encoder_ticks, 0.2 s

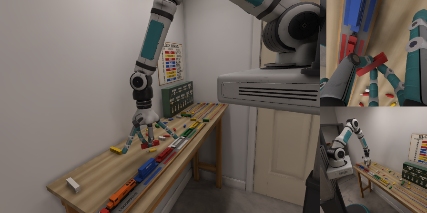R joints -40 42 113 0 25 54, 423 307 72, 0 0 -100, 97 -26 0, 15, tips 0 -15 147, 104 -34 137, 9 13 147, -9 13 146, -108 -35 134. Torso joints 822. Base. Camera -109 619 370, 78 -57 -24, -60 -79 -9
1593,2528,3330,2053,2332,2667,15,0,-15,147,104,-34,137,9,13,147,-9,13,146,-108,-35,134,822,0,0,2048

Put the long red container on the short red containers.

1588,2494,3413,2053,2285,2416,1,0,-12,145,109,-36,132,7,10,145,-8,11,145,-108,-35,133,822,0,0,2048
